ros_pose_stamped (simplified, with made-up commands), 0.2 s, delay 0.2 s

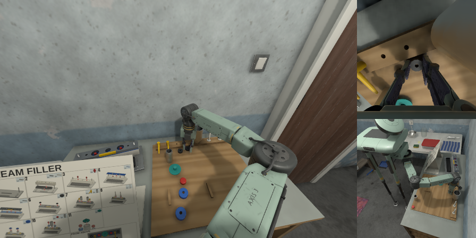R 750 -146 812, -1 0 -100, -34 -94 0, 27. Base. Head -9 34. Camera 244 -13 1361, 82 -12 -55, -15 -99 0
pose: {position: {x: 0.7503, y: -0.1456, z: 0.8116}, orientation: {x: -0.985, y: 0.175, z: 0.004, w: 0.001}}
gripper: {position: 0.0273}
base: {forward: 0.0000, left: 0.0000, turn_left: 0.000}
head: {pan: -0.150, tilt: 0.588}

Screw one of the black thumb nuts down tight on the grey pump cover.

pose: {position: {x: 0.7503, y: -0.1456, z: 0.8195}, orientation: {x: -0.985, y: 0.175, z: 0.004, w: 0.001}}
gripper: {position: 0.0195}
base: {forward: -0.0001, left: -0.0002, turn_left: 0.000}
